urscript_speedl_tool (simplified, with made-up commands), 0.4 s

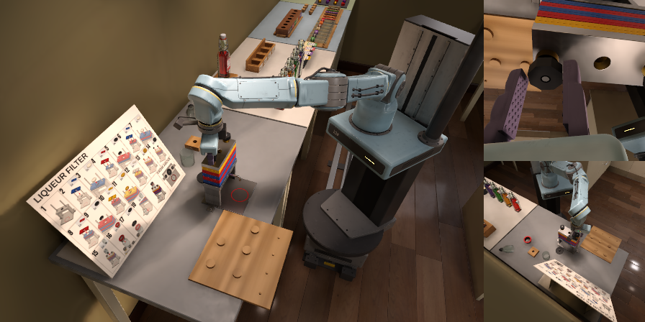R -79 627 696, 0 100 1, 1 -1 100, 35. Base. Camera 1689, 1 69 72, 100 -1 0

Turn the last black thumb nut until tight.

speedl(in_tool([0.032, -0.013, 0.002, 0.00, 0.01, -2.08]), a=5)
rq_move(132)
set_base([0.000, 0.000, 0.000])
